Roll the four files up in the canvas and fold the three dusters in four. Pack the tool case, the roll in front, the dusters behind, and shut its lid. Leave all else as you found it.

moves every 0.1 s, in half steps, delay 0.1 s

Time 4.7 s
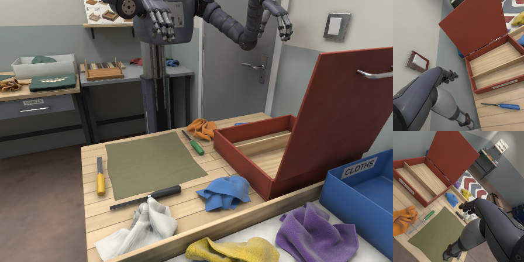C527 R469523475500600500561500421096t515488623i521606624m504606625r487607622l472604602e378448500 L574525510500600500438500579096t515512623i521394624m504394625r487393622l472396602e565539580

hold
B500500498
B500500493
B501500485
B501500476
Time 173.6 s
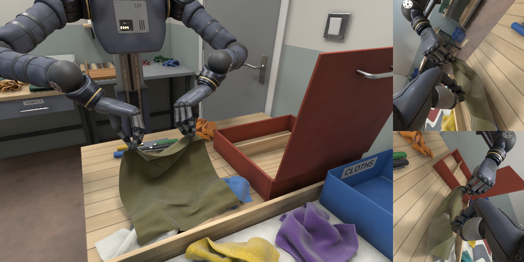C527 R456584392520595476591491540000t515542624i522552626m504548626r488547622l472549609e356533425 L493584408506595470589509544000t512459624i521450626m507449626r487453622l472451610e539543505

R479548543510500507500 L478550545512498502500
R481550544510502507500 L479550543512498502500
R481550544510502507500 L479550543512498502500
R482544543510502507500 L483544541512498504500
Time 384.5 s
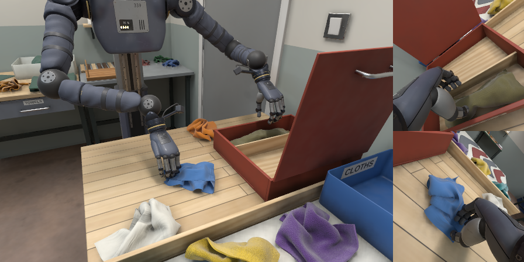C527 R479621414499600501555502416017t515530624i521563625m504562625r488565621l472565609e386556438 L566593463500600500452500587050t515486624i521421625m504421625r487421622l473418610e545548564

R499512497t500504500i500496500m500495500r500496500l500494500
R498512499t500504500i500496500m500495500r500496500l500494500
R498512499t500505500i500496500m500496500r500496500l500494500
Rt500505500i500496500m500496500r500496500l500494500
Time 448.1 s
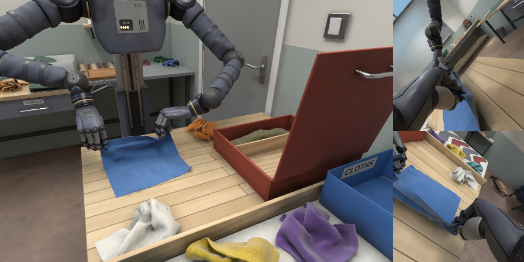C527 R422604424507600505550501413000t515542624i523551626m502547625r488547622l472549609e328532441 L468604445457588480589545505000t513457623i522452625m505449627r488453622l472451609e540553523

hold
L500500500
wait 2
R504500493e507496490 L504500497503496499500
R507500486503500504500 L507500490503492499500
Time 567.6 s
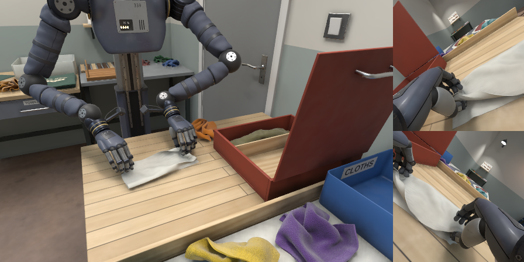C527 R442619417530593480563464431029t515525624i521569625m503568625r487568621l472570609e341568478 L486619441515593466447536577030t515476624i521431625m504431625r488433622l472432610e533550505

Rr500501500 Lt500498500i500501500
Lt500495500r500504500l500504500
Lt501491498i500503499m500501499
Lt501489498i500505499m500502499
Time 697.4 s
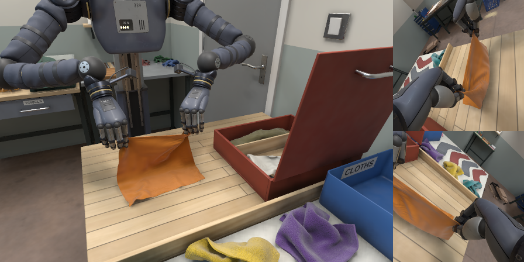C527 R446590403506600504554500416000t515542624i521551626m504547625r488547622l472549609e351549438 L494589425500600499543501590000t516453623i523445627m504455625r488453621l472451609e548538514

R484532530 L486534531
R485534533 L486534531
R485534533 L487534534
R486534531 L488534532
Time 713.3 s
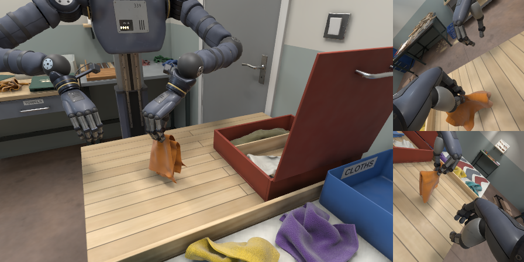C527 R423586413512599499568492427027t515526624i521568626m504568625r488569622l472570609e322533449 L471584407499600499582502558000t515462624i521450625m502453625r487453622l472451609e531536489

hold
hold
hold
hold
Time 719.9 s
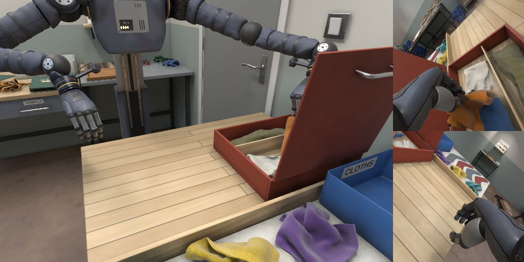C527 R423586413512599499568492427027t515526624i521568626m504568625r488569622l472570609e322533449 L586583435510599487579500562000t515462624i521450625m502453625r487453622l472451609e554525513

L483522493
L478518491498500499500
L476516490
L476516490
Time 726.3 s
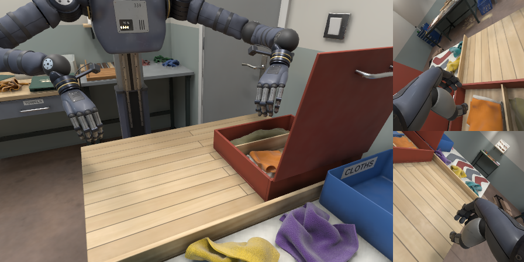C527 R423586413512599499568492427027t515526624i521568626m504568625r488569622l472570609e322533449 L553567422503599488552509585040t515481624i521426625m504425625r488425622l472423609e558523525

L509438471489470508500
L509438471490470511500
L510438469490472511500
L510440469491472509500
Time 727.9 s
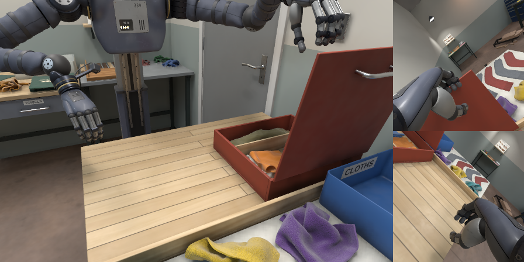C527 R423586413512599499568492427027t515526624i521568626m504568625r488569622l472570609e322533449 L565514385514591462466541585040t515481624i521426625m504425625r488425622l472423609e552508502

L525486436496486498500
L518494453498490499500
L510498476
hold
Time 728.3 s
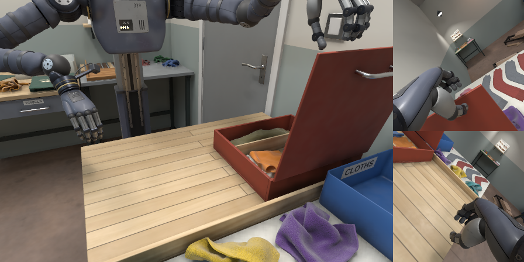C527 R423586412512599499568492427027t515526624i521568626m504568625r488569622l472570609e322533449 L568512377517591462461541582040t515481624i521426625m504425625r488425622l472423609e545504491

hold
hold
hold
hold
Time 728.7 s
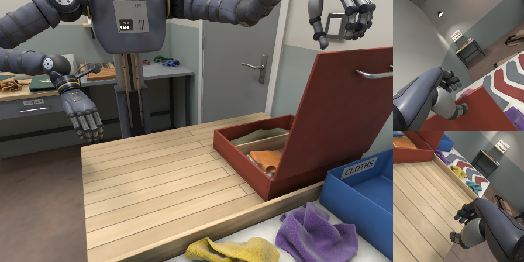C527 R423586413512599499568492427027t515526624i521568626m504568625r488569622l472570609e322533449 L568512377517591462461542582040t515481624i521426625m504425625r488425622l472423609e546504491

hold
L500500500
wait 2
L501504498t500496500i500503500m500504500r500505500l500503500
L502510496t500488500i500511500m500512500r500512500l500511500
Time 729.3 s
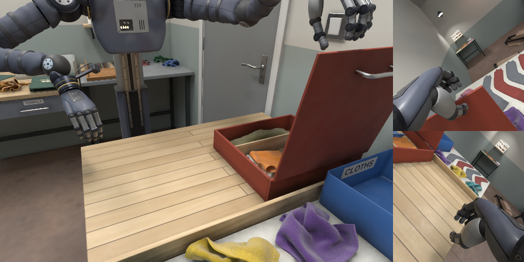C527 R423586413512599499568492427027t515526624i521568626m504568625r488569622l472570609e322533449 L568513376517591462461542582037t515479624i521427625m504427625r488427622l472425609e545504491

L502516496i500511500r500512500
L502518496t500498500i500501500m500501500r500504500l500505500
L503520495t501487497i500506499m500503499r500503500l500504500
L503520495t500499500i500501500m500501500
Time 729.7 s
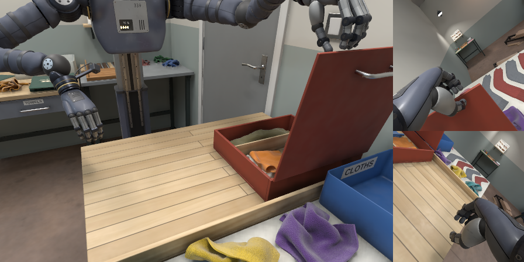C527 R423586413512599499568492427027t515526624i521568626m504568625r488569622l472570609e322533449 L569516375517591462461542582022t515471624i521434625m504434625r488435622l472433610e545506491

L502520496t501488497i500509498m500506499e500504500
L502520496t500504502i500501501m500502501e501502503
L502516496t501494498i500504499m500502499
L502512496t501488496i500506498m500503499r500504500l500504500
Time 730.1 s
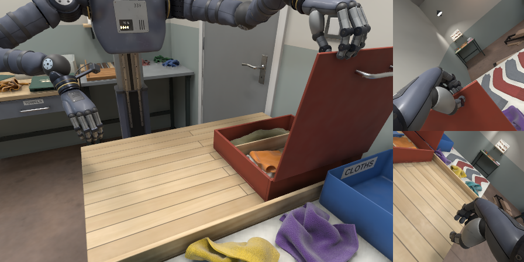C527 R423586413512599499568492427027t515526624i521568626m504568625r488569622l472570609e322533449 L569521375517591462461542582010t516464623i521440625m504439625r488438622l472436610e545507491

L501506498t499503501i500499500m500500501r500500499l500500499
Lt499506502m500499501
Li500496502r500498500
Lt500505502
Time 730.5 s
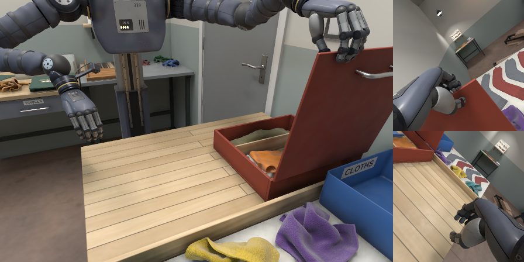C527 R423586413512599499568492427027t515526624i521568626m504568625r488569622l472570609e322533449 L569521374517591462461542582015t515468624i521438625m504438625r488438621l472436609e544507491

Lt500501500
Lt500499500l500500501
hold
hold
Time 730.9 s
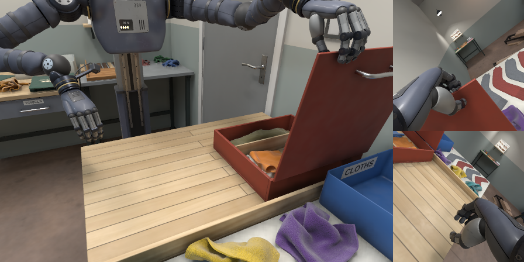C527 R423586413512599499568492427027t515526624i521568626m504568625r488569622l472570609e322533449 L569521374517591462461542582016t515469625i521438626m504438625r488437622l472435610e544507491

hold
L500498500
hold
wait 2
L498500504498500499500
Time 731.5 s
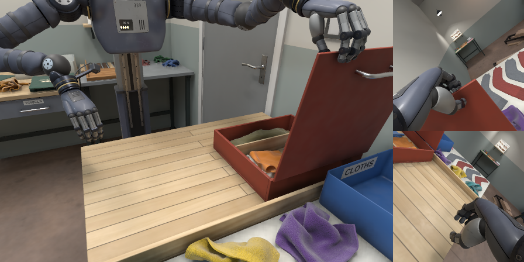C527 R423586413512599499568492427027t515526624i521568626m504568625r488569622l472570609e322533449 L569521374517591462461542582016t515469625i521438626m504438625r488437622l472436610e544507491

L495498509
L493498517498500499500
L490496524496500498500
L488498532496500498500
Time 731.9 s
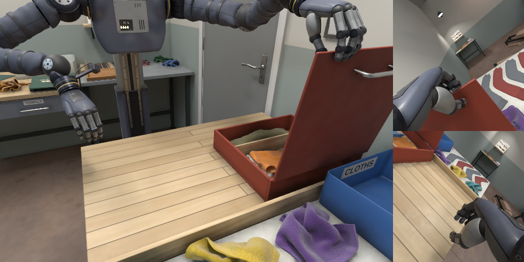C527 R423586412512599499568492427027t515526624i521568626m504568625r488569622l472570609e322533449 L568520377519590460462544581016t515469625i521438626m504438625r488437622l472435610e547509494

L485498537496500498500l500501499
L483498541495500497500
L479500543494500499500
L479502543494500499500
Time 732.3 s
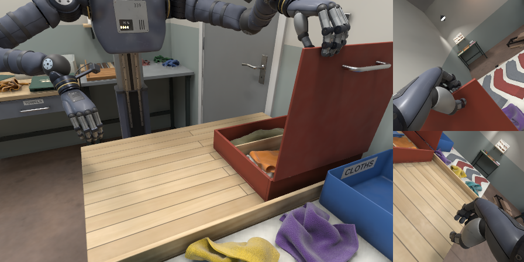C527 R423586413512599499568492427027t515526624i521568626m504568625r488569622l472570609e322533449 L563520387520588456462548579016t515469625i521438626m504438625r488437622l472436609e552513503

L481502544495500497500
L478504545495500497500
L478506547494500499500e519510546
L478508550494500499500e518510548
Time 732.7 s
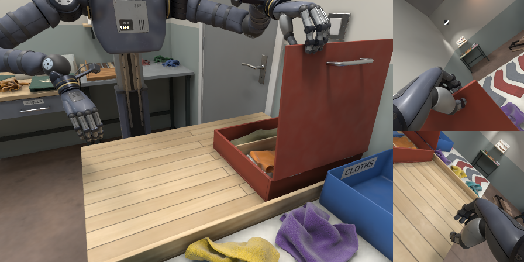C527 R423586413512599499568492427027t515526624i521568626m504568625r488569622l472570609e322533449 L559521395522585453463552577016t515469625i521438626m504438625r488437622l472436609e556516513

L478510550495500497500e517508550
L478510545495500497500e512510545
L480512542495502497500t500499499
L483512536495502497500
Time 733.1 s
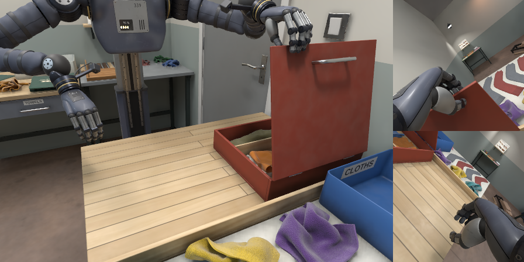C527 R423586413512599499568492427027t515526624i521568626m504568625r488569622l472570609e322533449 L555523405524582449465557575016t515469625i521438626m504438625r488437622l472436609e559518523

L487510529496500498500t501498499
L492508520
L493506512498500499500
L496502507
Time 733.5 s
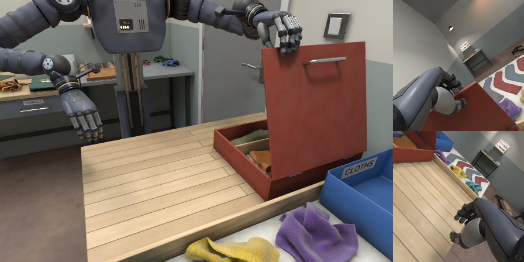C527 R423586413512599499568492427027t515526624i521568626m504568625r488569622l472570609e322533449 L552525410525581447466559573016t515469624i521438626m504438625r488437622l472436609e560520528

Lt500497500
hold
hold
L498502504
L495504509
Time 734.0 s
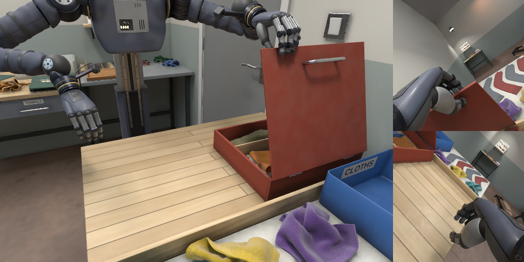C527 R423586413512599499568492427027t515526624i521568626m504568625r488569622l472570609e322533449 L552525411525581447466559573015t515468624i521438626m504438625r488437622l472436609e560520528

L492508519498500499500
L488510527495500497500
L484516535495500497500
L482518538495500497500
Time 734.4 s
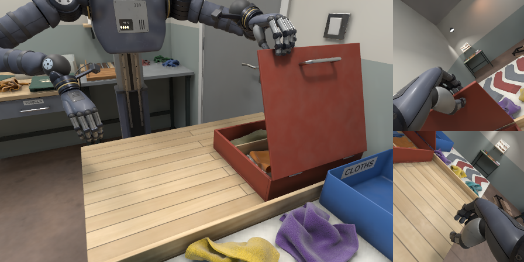C527 R423586413512599499568492427027t515526624i521568626m504568625r488569622l472570609e322533449 L550527415526579445466561572015t515468624i521438626m504438625r488437622l472436609e560521534

L483522541495500497500t501499500
L480526542492500498500
L479530543492500498500
L478532545493500496500e502500544
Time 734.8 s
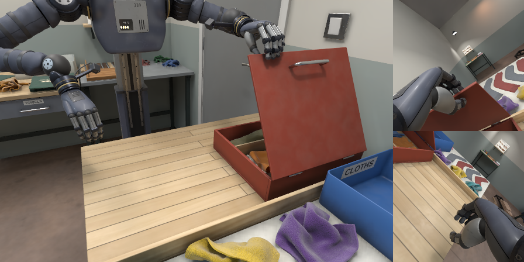C527 R423586413512599499568492427027t515526624i521568626m504568625r488569622l472570609e322533449 L546532424527576441468565569015t515468625i521438626m504438625r488437622l472436609e560524543

L478534545493500496500
L479536543493500496500t500498499
L479538543495500497500
L480540542495500497500
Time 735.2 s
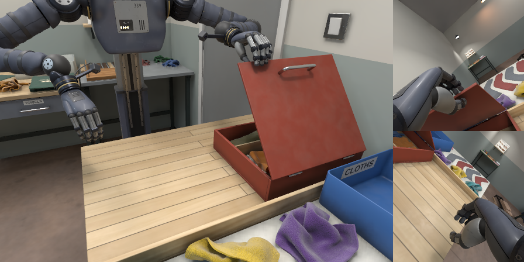C527 R423586413512599499568492427027t515526624i521568626m504568625r488569622l472570609e322533449 L541539434529572437469570565016t515469625i521438626m504438625r488437622l472436609e560524552

L481542540495500497500
L484544539495500497500t500496499
L483546536495500497500
L483546536495500497500
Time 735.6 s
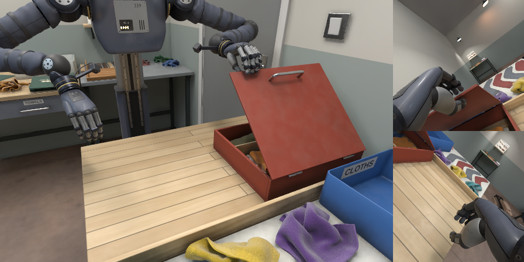C527 R423586413512599499568492427027t515526624i521568626m504568625r488569622l472570609e322533449 L538548442531569434471573562017t515470625i521438626m504438625r488437622l472436609e558526559

L484548535493500496500t500495499
L485548533492500498500
L486552531494500499500t501495499
L488552527495500497500t501495499
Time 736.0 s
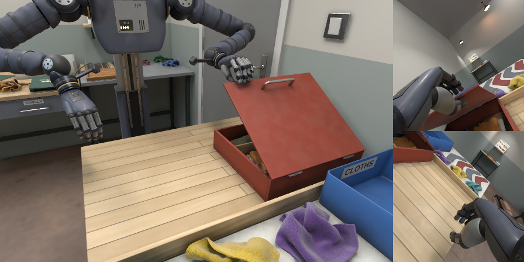C527 R423586413512599499568492427027t515526624i521568626m504568625r488569622l472570609e322533449 L534559449532564430472576558016t515469624i521438626m504438625r488437622l472436609e556529563

L487552525495500497500e490518506
L488554523495500497500
L491552522495500497500
L492550520495500497500t501495499
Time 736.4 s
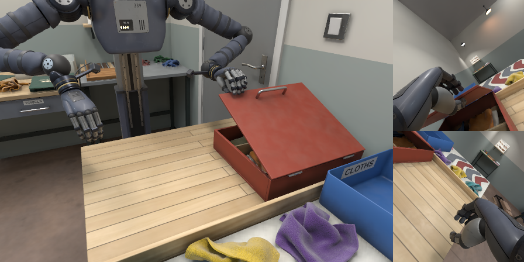C527 R423586413512599499568492427027t515526624i521568626m504568625r488569622l472570609e322533449 L532570455533561428474579555016t515469624i521438626m504438625r488437622l472436609e553534565

L491546518495500497500
L492544516495500497500
L493542512
L494538511496500498500
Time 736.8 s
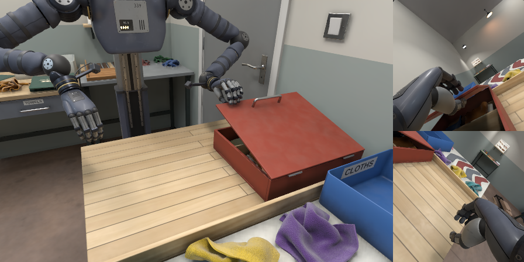C527 R423586413512599499568492427027t515526624i521568626m504568625r488569622l472570609e322533449 L530582458534557425476582552015t515468624i521438626m504438625r488437622l472436609e550539566

L495534509496500498500t500496499
L495532509496500498500
L496530507
L497526505498500499500
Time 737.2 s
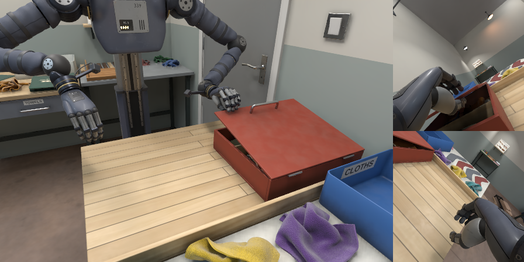C527 R423586413512599499568492427027t515526624i521568626m504568625r488569622l472570609e322533449 L529589460535555424477584550015t515468624i521438626m504438625r488437622l472436609e547543566

L498522504498500499500
L498518504498500499500
L498512504e499504493
L499508502
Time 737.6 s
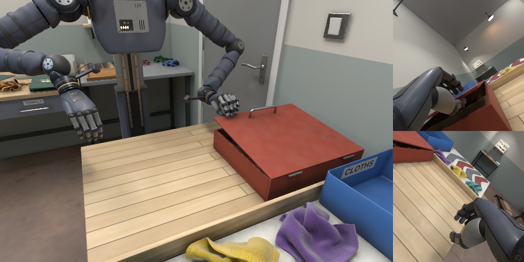C527 R423586413512599499568492427027t515526624i521568626m504568625r488569622l472570609e322533449 L529593461535553423477585548015t515468624i521438626m504438625r488437622l472436609e546546565

Lt500497499
hold
hold
L499502502498498499500
L498506504
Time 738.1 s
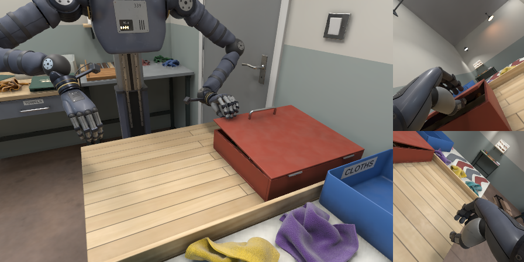C527 R423586413512599499568492427027t515526624i521568626m504568625r488569622l472570609e322533449 L529594461535553423477585548015t515468624i521438626m504438625r488437622l472436609e546546564

L497508505498500499500
L496508507
L496508507498500499500
L497510505496500498500
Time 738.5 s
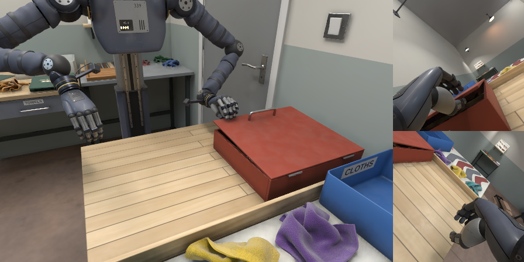C527 R423586412512599499568492427027t515526624i521568626m504568625r488569622l472570609e322533449 L528596462536552423478585547015t515468624i521438626m504438625r488437622l472436609e545547564

L497510505
L498510504498500499500
L498510504
L499510502
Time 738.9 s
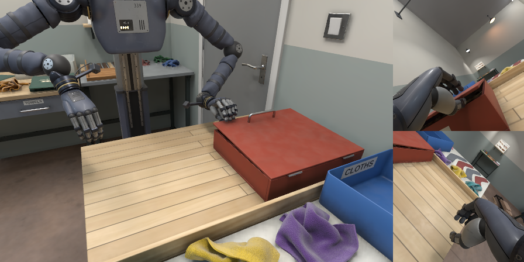C527 R423586412512599499568492427027t515526624i521568626m504568625r488569622l472570609e322533449 L528598462537550422479587545015t515468624i521438626m504438625r488437622l472436609e543549564

L499510502
L499510502
L500510500t500501500
L500510500t500503501
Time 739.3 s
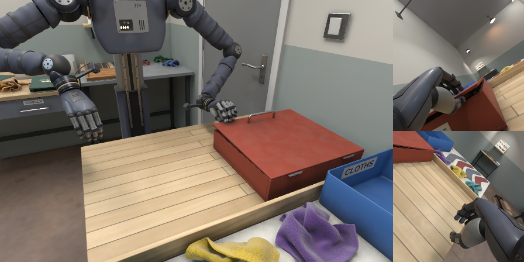C527 R423586413512599499568492427027t515526624i521568626m504568625r488569622l472570609e322533449 L528600463537550421479587545009t515462622i521438626m504438625r488437622l472436609e543550564

L501510498t500506502
L501512498t500508503
L501500498500500500500t500510503i500501499
Lt500512503i500502499
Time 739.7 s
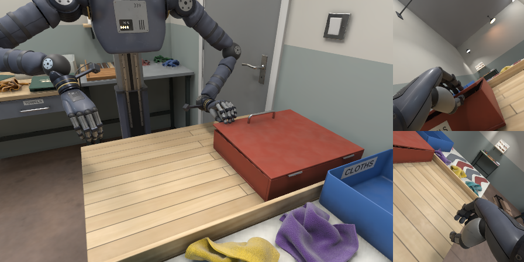C527 R423586413512599499568491427027t515526624i521568626m504568625r488569622l472570609e322533449 L528600463537549421479587545008t515460622i521437626m504437626r488437622l472436609e543550564

L501502498502500501500t500513503
Lt500513503
Lt500514503
Lt500515503
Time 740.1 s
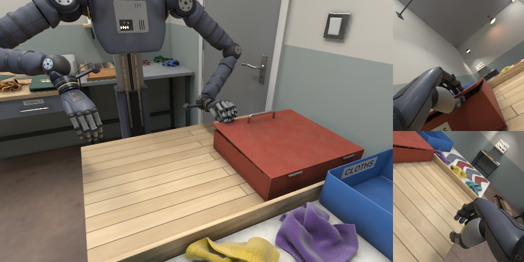C527 R423586413512599499568492427027t515526624i521568626m504568625r488569622l472570609e322533449 L528599463537549421479587544010t515464623i521439625m504438625r488437622l472436609e543550564

Lt500515503
Lt500516503
L502508501504500500500t500517503
L501508503t500518503
L501510503t500519503
L499514502t499520503
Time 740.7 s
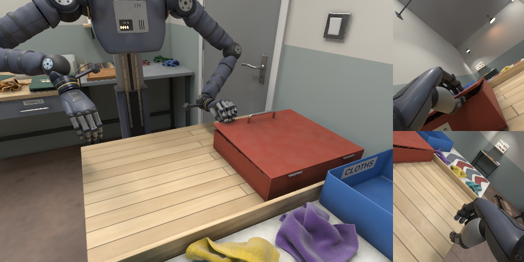C527 R423586413512599499568492427027t515526624i521568626m504568625r488569622l472570609e322533449 L528601463537551422479586546024t515477626i521439625m504438625r488437622l472436609e543550564

L500506500t500496499l500499500
L499504502t500489498
L499504502t500487498
L500506500
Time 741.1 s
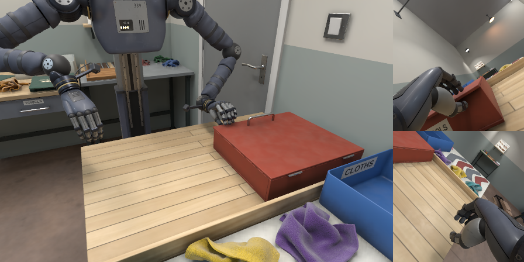C527 R423586413512599499568492427027t515526624i521568626m504568625r488569622l472570609e322533449 L528602463537551422479586546018t515472625i521439625m504438625r488437622l472435609e542550564

L501506498
L500506500
L500506500
hold
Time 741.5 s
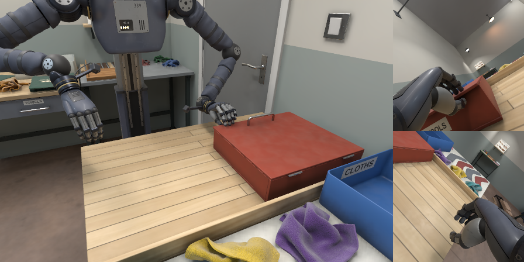C527 R423586413512599499568492427027t515526624i521568626m504568625r488569622l472570609e322533449 L528603463537551422479586546016t515469624i521438625m504437625r488437622l472435609e542551564

L500506500
hold
L500506500i500501500
hold
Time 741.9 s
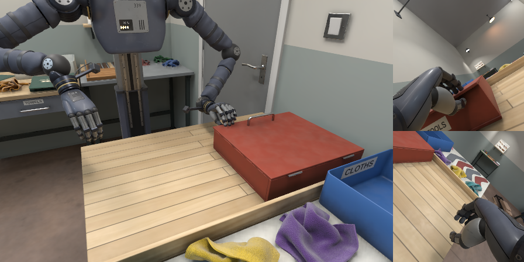C527 R423586413512599499568492427027t515526624i521568626m504568625r488569622l472570609e322533449 L528603463537550422479586546017t515468624i521437626m504436626r488437622l472435609e542551564

Lm500503499
hold
L501506498i499503500
Rt500497500i500503500m500503500r500503500l500503500 L500506500t500504500i499499500m500499499r500496500l500496500
Rt500489500i500511500m500511500r500511500l500511500 L499504506t500512500i499489499m500492499r500488500l500488500
Rt500481500i500519500m500516500r500515500l500519500 L494500515t500520500i499482499m500484499r500480500l498481501
Rt500475500i500525500m500522500r500522500l500520498 L486490522502502501500t500525500i500470498m500474499r500475500l499479500
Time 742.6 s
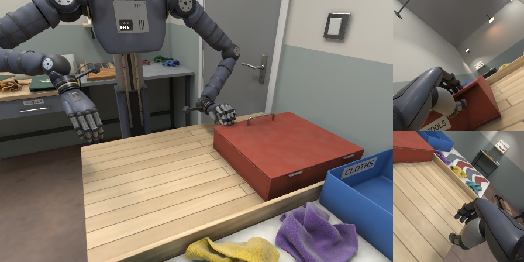C527 R423586412512599499568492427046t515517625i521578626m504577626r488578622l472581610e322533449 L527604465537551422479586546035t515478624i520427625m504429625r488427622l472424609e542551564

Rt500476500i500525499m500523501r500523501l501519494 L480482526504504502500t500527500i501471500m500474501r500478500l500479497
Rt500481499m500523500r500519500l500515493 L475478525505506503500t500523499i501478499m500474500r500479500l501482494
Rt500488498r500511499 L473476522505508503500t500517498i501490500m500483500r500486499l501488495
Ri500505499m500507499r500508499l499508496 L473474517507508504500i500495499r500490499l500491495
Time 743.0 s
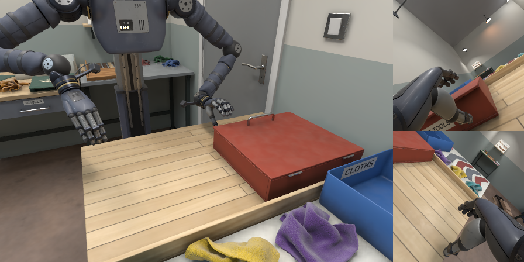C527 R423586413512599499568492427096t515490624i521603625m504606626r488603622l473601604e322533449 L521599470532555423479584551096t515509624i521396625m504396625r488398622l472399604e544547568

Rt500497499i500503499 L473474513508508502500r500494499l500495497
L471472507510510503500t500502500
L470470502510512503500
L469468499510512503500
